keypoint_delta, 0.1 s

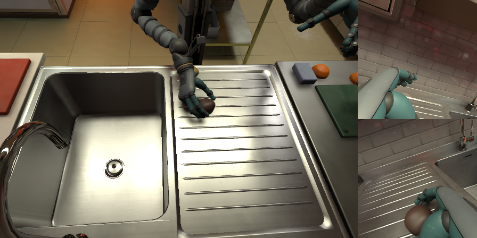R 126 567 413, 72 58 -38, -42 -7 -90, 68, tips 15 5 125, 24 88 125, 6 88 125, -10 40 66, -21 39 60. L 347 289 421, -76 45 -48, -39 29 88, 96, tips 15 12 123, 21 -106 124, 4 -106 125, -13 -107 122, -28 -104 102. Camera 1410, 4 85 53, 100 -5 0

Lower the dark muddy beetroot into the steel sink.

R500500500496500492503501506t500505500i500497500m500497500r500500497l501500497 L500500500
